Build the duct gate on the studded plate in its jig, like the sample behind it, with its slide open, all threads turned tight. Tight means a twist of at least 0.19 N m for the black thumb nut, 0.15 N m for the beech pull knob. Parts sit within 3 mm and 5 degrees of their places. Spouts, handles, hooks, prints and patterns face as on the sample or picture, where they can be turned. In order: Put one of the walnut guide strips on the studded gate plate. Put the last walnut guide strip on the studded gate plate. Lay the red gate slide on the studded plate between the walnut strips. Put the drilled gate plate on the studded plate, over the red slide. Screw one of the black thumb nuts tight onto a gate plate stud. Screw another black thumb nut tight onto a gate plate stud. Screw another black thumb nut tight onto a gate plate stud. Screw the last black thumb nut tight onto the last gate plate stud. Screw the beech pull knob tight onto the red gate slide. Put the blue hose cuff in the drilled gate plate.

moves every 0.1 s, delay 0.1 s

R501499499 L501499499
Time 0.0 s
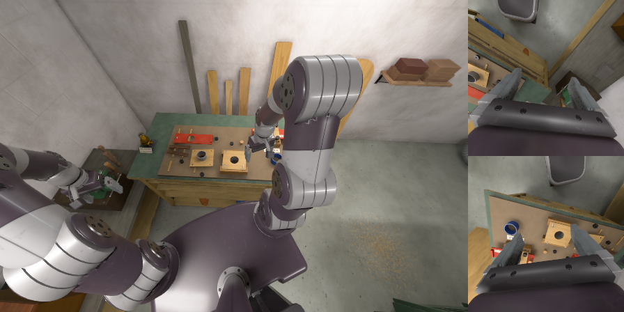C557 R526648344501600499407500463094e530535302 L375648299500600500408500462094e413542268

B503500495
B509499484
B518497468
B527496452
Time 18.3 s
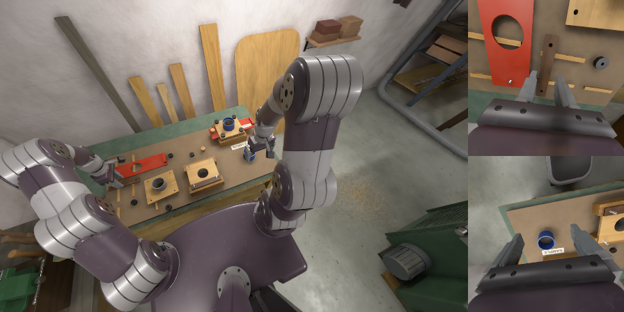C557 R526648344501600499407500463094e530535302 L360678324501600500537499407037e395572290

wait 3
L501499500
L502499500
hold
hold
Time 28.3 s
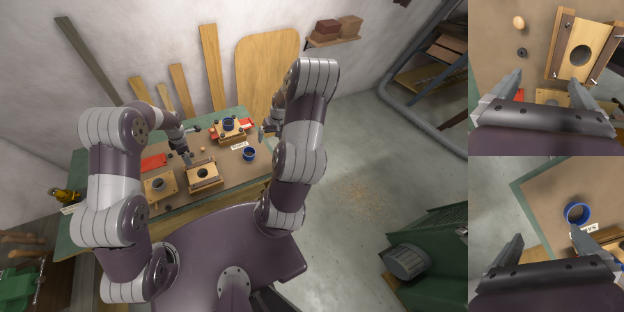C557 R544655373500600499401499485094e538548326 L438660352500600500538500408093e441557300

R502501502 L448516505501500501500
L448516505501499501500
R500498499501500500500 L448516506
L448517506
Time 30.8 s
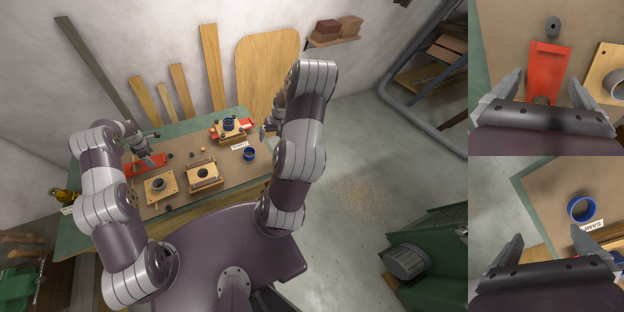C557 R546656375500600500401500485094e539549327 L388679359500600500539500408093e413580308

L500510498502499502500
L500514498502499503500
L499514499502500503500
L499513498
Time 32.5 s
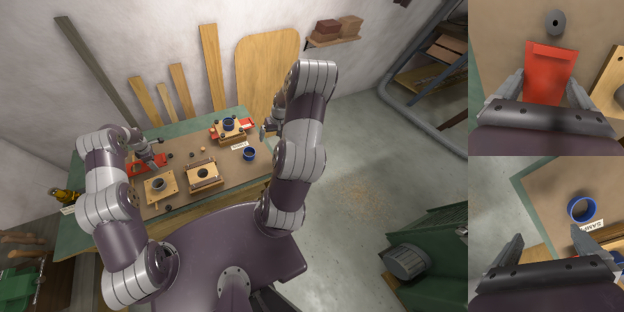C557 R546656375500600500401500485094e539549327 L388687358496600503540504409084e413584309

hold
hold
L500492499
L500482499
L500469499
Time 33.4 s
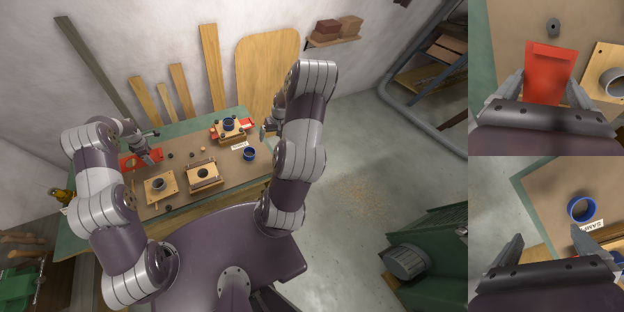C557 R546656375500600500401500485094e539549327 L389671358496600504540505409084e416573305

L540468495
L549480494499500499500
L554489493
L555494493499501499500
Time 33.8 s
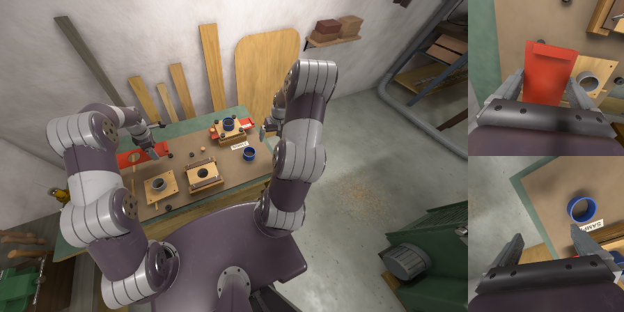C557 R546656375500600500401500485094e539549327 L404657357496600503541505409084e425561301

L555495493499501499500
L556496493499501498500
L556496493
L555496493
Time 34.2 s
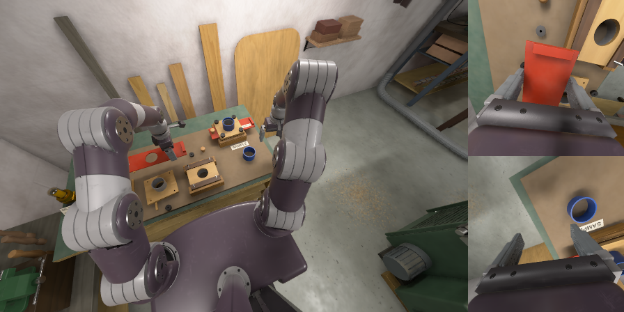C557 R546656375500600500401500485094e539549327 L426655355497600502540504408084e436556299

L555495493499500499500
L556496493
L555496493499501498500
L555496493
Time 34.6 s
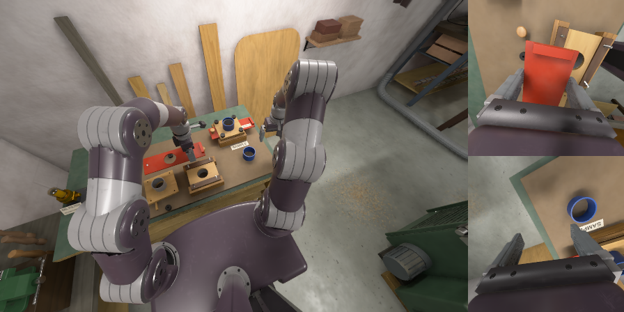C557 R546656375500600500401500485094e539549327 L449654353497600501540502408084e448554297

L555496493
L555500493
L552506493499501499500
L541515495
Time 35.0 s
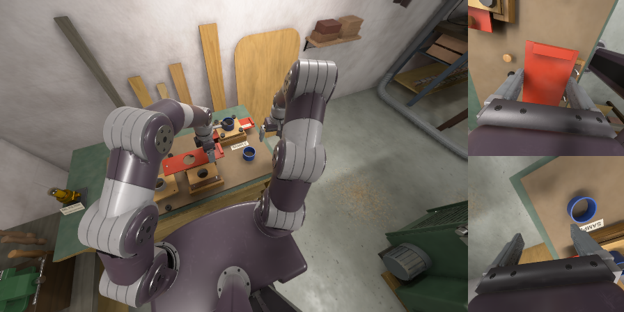C557 R546656375500600500401500485094e538549327 L472653351499600501539502408084e458554296

L528522496
L515523497500500499500
L506518498
L501512498
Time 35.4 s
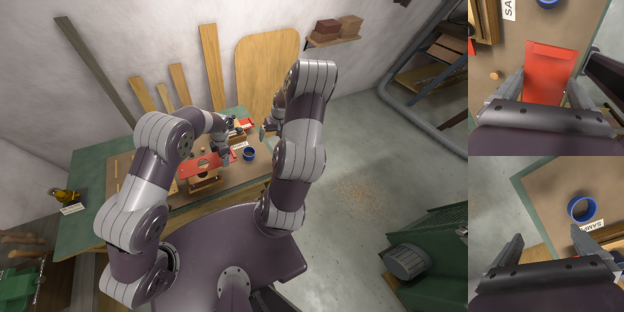C557 R546657375500600500401500485094e538549327 L484661350499600500539500408084e465560298

L500508498
L500505499
L500502499
hold
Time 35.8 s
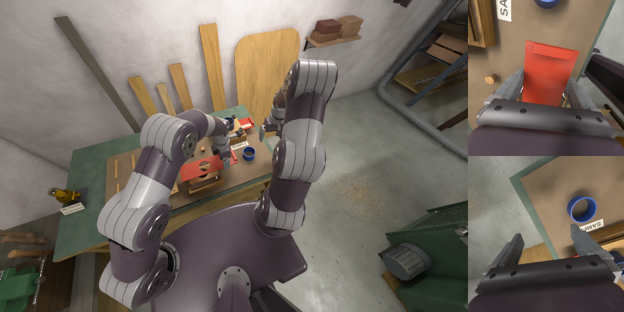C557 R546656375500600500401500485094e538549327 L485665350500600500539500408084e466562300

L499500498
hold
L499499499
hold
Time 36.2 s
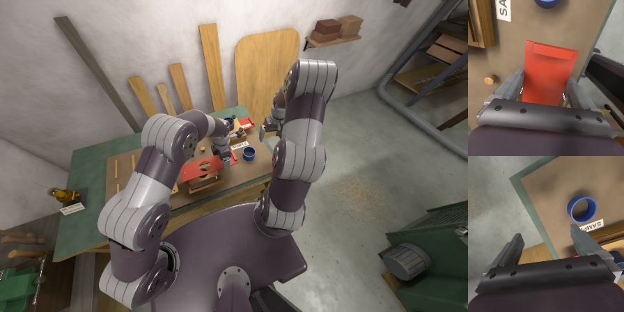C557 R546656375500600500401500485094e538549327 L485666350500600500539500408084e466563300

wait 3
L495500495
L491502492
L489508491
L489514491
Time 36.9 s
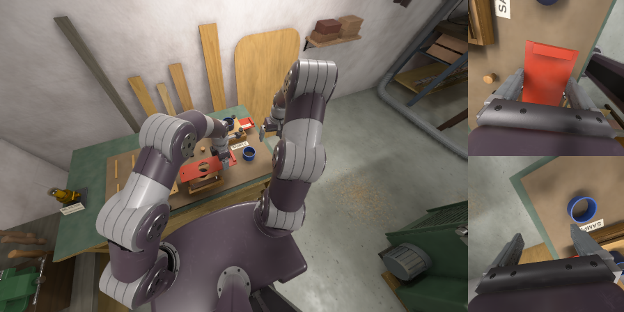C557 R546656375500600500401500485094e538549327 L483666349500600500539500408084e465562300

L493516494
L496513497
L499507499
hold
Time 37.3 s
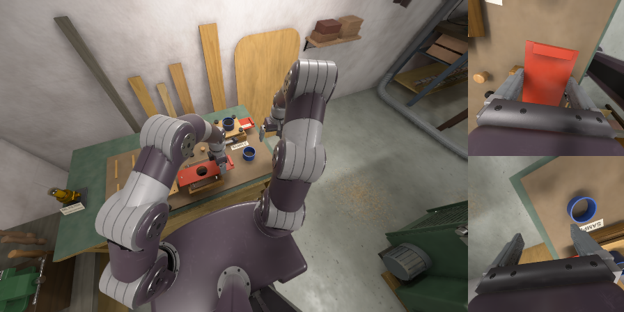C557 R546656375500600500401500485094e538549327 L480672346500600500539500408084e465564301

hold
hold
hold
L498499499
L498500499
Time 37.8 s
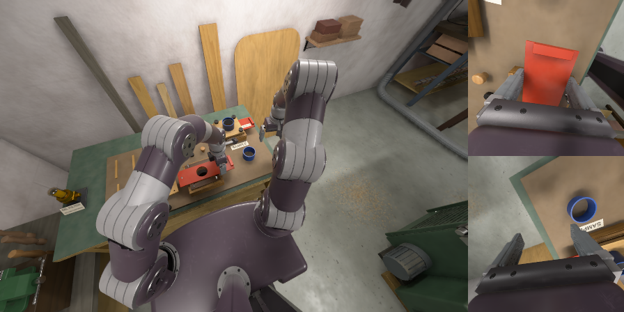C557 R546656375500600500401500485094e538549327 L480673347500600500539500408084e465565301

L499501499
L500502499
L500503498
L499504498
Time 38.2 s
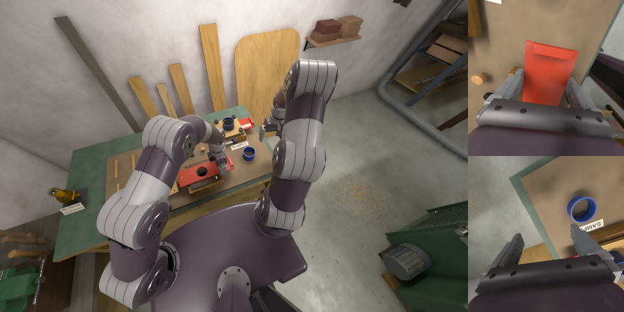C557 R546656375500600500401500485094e538549327 L480674347500600500539500408084e465565302

L499505499
L499505499
L499503499
hold
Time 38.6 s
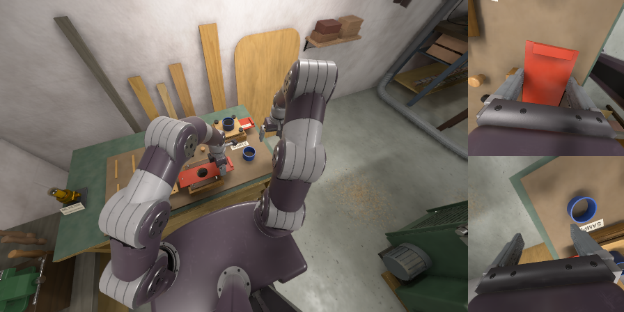C557 R546656375500600500401500485094e538549327 L480676347500600500539500408084e465567303

hold
L499499499500500500500
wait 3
L500499498500500500510
hold
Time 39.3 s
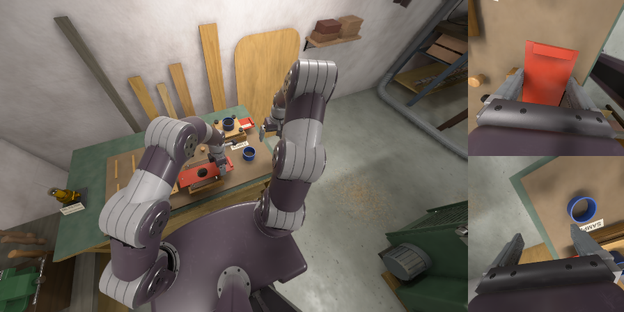C557 R546656375500600500401500485094e538549327 L480676347500600499539499408084e465567303

L500499499
hold
L499498499
L499492499501500500500
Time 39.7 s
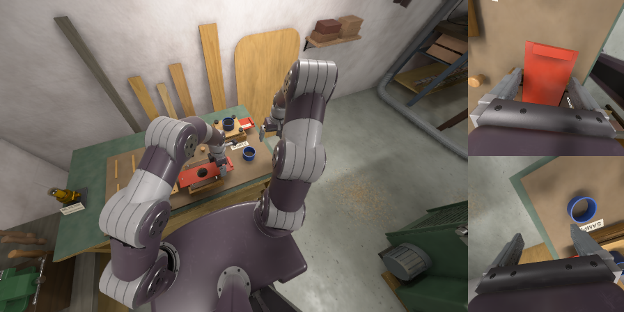C557 R546656375500600500401500485094e538549327 L480676347500600499539499408094e465567303

L499483498
L496470497
L490462495500499500500
L477463491
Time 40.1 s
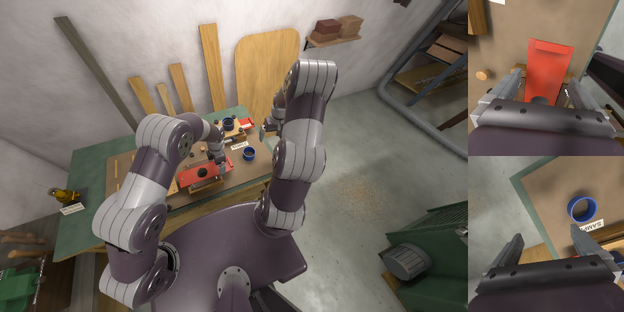C557 R546657375500600500401500485094e538549327 L479668346500600501539500408094e464562300

L464472487500499500500
L454486484500499500500
L450498483500498501500
L449505483
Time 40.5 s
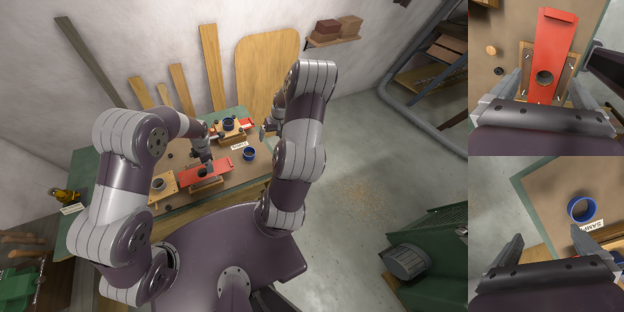C557 R546656375500600500401500485094e538549327 L464659341501600501540501409094e456552293

L448507483499498501500
L448508482
L448508482500498500500
L449508482
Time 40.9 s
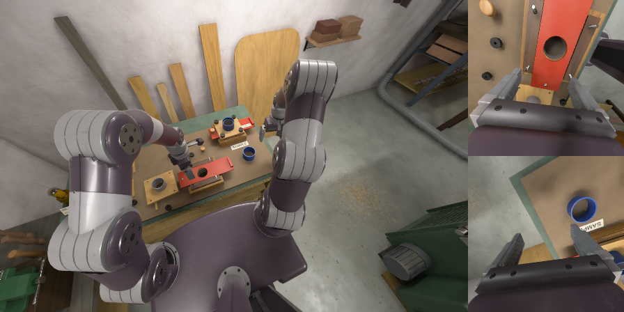C557 R546656375500600500401500485094e539549327 L443662334500600500542500409094e445550290

L449508482500498501500
L449508483
L450508483500498501500
L456507485
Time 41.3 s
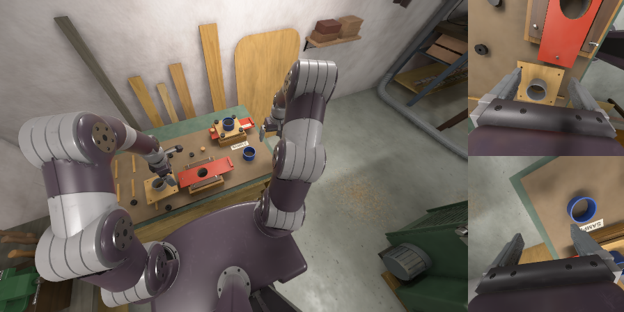C557 R546656376500600500401500485094e539549327 L423665327501600501545500411094e434550289

L464507487
L474506490
L482505493
L488503496
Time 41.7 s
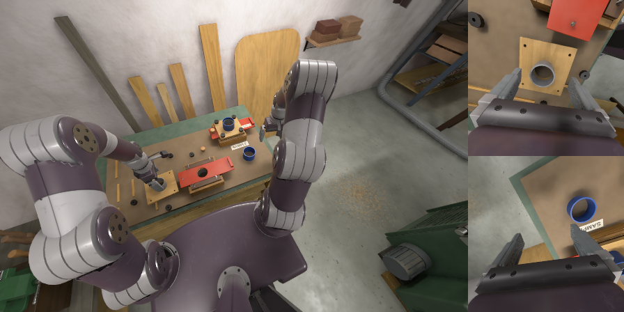C557 R546656376500600500401500485094e539549327 L410668323501600501546501411094e425552287

L492503497
L496503498
L499502498
L500501499
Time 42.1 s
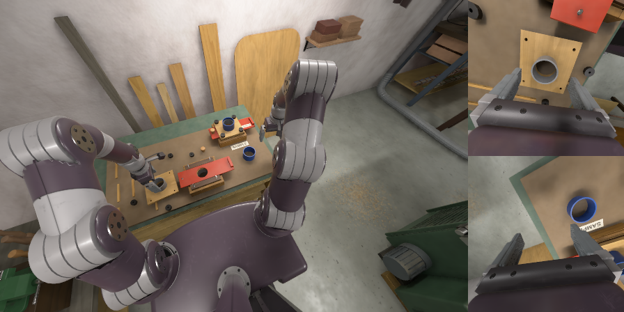C557 R546656375500600500401500485094e539549327 L407669322500600501546501411094e423553288

L500500499
hold
hold
L500505500498500499483
L500513501496500499500
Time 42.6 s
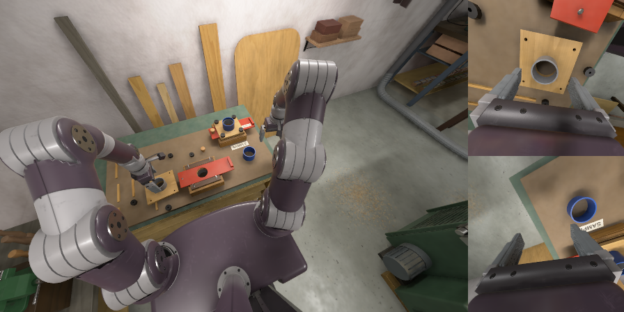C557 R546656375500600500401500485094e539549327 L407670322500600501546501411094e423553288

L500520501496500498500
L500524500496500498500
L500521499
L500516499
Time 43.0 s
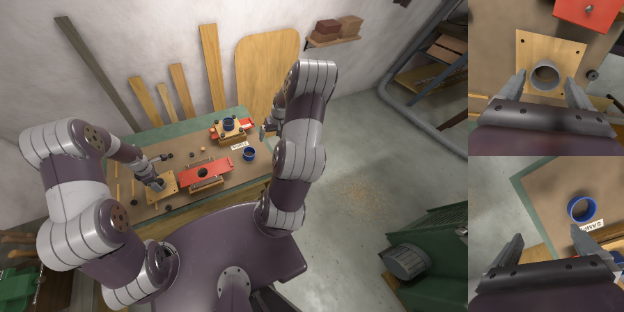C557 R546656375500600500401500485094e539549327 L407677323503600495545494411077e421560294

L500508499
hold
hold
L500499499500500500460
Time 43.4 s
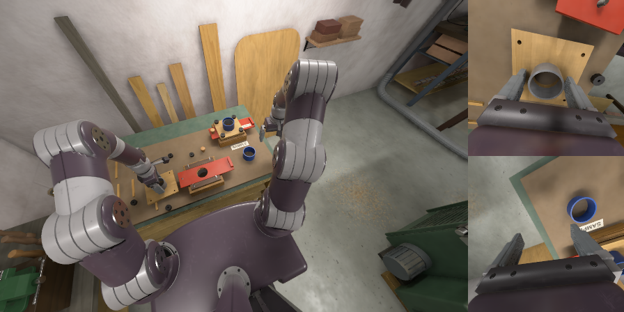C557 R546656375500600500401500485094e539549327 L407682323503600494545494411077e420563296

L500499499500500500460
L500499499500500500460
L500499499500500500490
L500499499500500500490
L500499499500500500490
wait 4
L500491499
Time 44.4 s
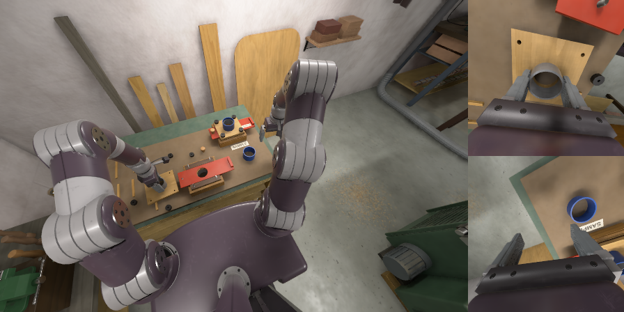C557 R546656375500600500401500485094e539549327 L407682323503600494545493411061e420563296

L500481499
L500468499
L503457499
L513451500
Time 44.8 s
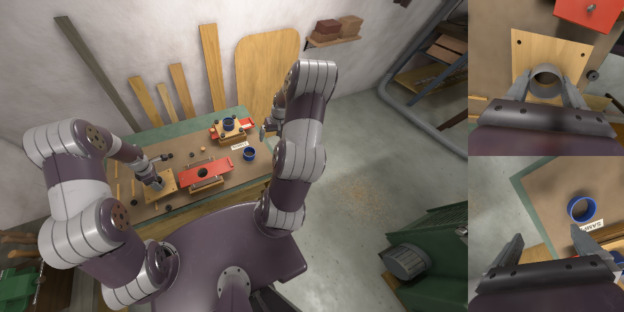C557 R546656375500600500401500485094e539549327 L407675323503600494545494411061e421558293

L524453501501501500500
L538467502502502500500
L549481503502503500500
L556492503502503500500
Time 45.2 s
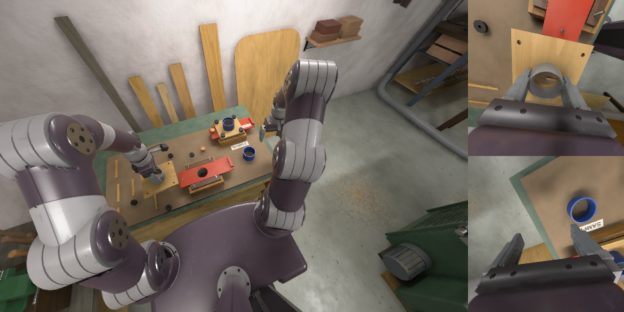C557 R546656376500600500401500485094e539549328 L416657324502600496544496410061e430547284

L557498503502502500500
L557501504502502500500
L556502503502503500500
L551503502502503500500
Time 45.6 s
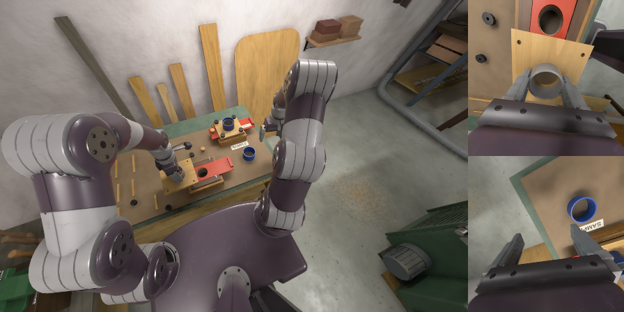C557 R546656376500600500401500485094e539549327 L439656326500600498541498409061e442545282

L544504502502502499500
L532505501
L521506500
L512506500
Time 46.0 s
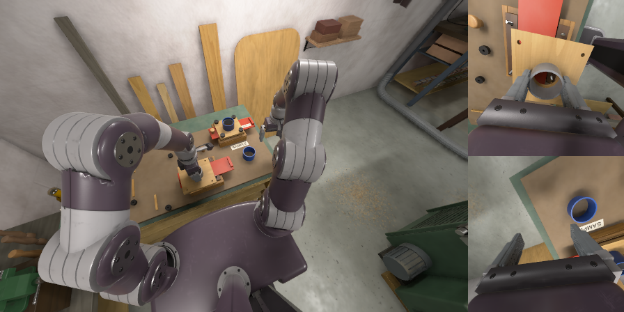C557 R546656376500600500401500485094e538549327 L457658327500600500538501408061e451546284

L506505500
L502504499
L500503499
hold
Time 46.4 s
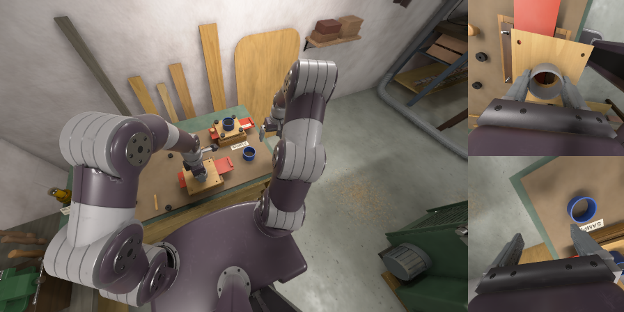C557 R546656375500600500401500485094e538549327 L461660328500600501538500408061e453548285

hold
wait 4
L499499503
L498499509
L496500516
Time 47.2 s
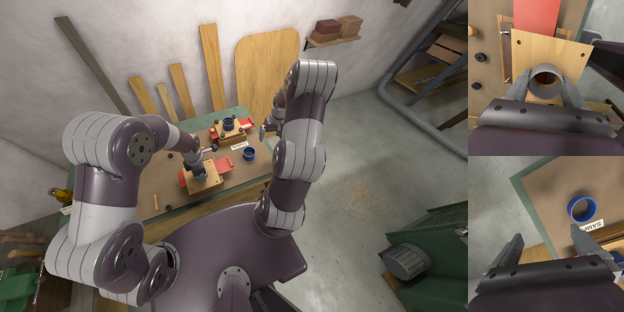C557 R546656376500600500401500485094e538549327 L461661328500600501538500408061e453548286

L495501519
L495501517
L497501512
L498500506
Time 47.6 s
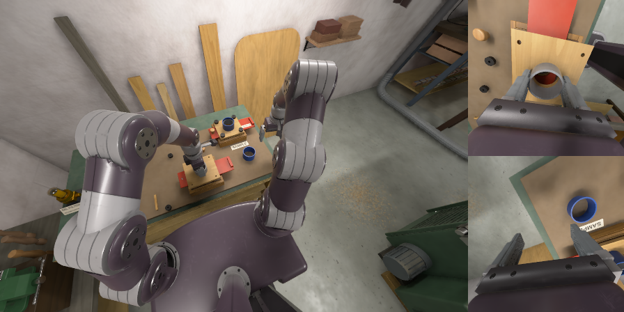C557 R546657375500600500401500485094e539549327 L459661335500600500539500408061e452551291

hold
hold
hold
L499500498
L499501499
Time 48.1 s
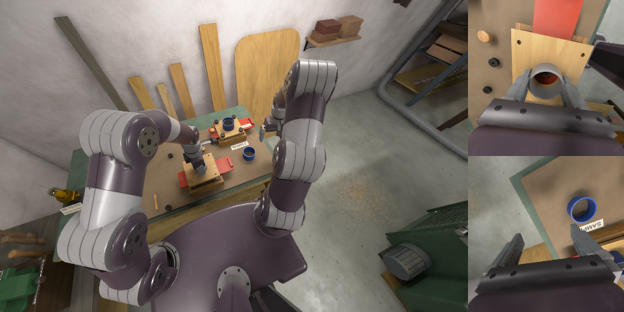C557 R546656375500600500401500485094e539549327 L459662337500600501538500408061e452552292

L499501499501501500500
L499501499
L499501498
L499503498
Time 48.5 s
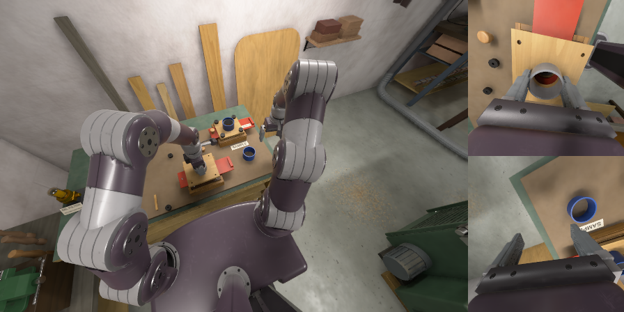C557 R546656375500600500401500485094e539549327 L458663337500600501538501407061e452552292

L500504499
L500505499
L499505499
L499504499
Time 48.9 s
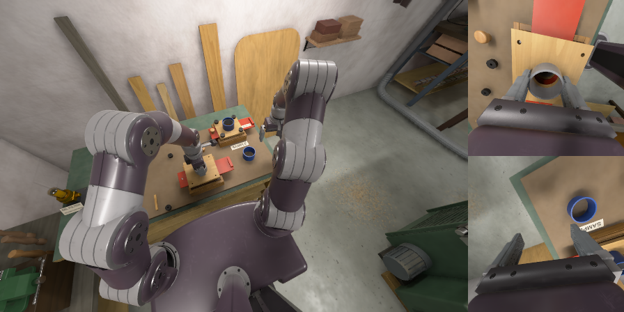C557 R546656375500600500401500485094e538549327 L458665337500600501538501407061e452553293

L499504499
L500505499
L500505499
L499505499
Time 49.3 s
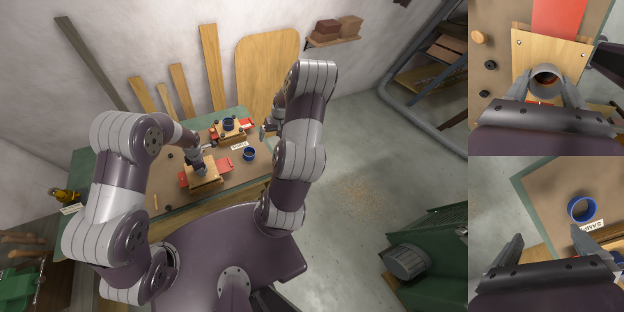C557 R546656375500600500401500485094e539549327 L458667338500600501538501407061e452555294

L499504498
L499504498
L500505498
L500505499
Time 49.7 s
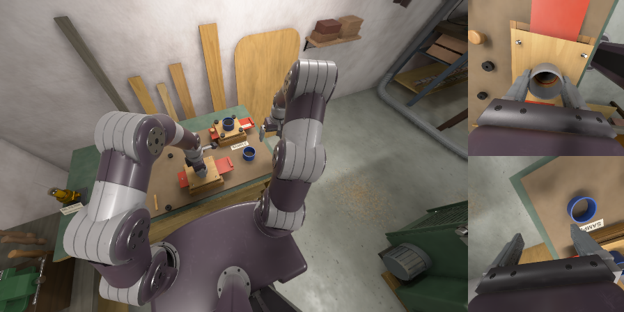C557 R546656375500600500401500485094e538549327 L458670337500600501538501407061e452556296

hold
L499499499
hold
hold
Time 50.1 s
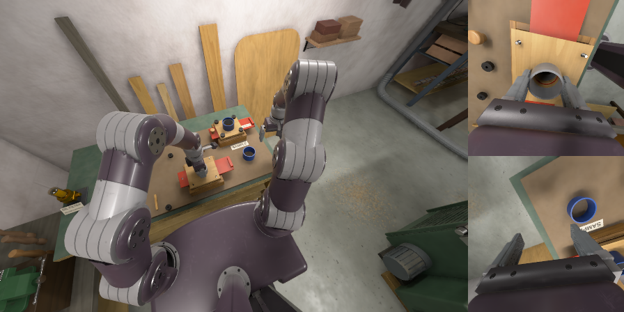C557 R546657376500600500401500485094e538549328 L458670338500600501538501407061e452556296

hold
hold
hold
L500500499500500500515
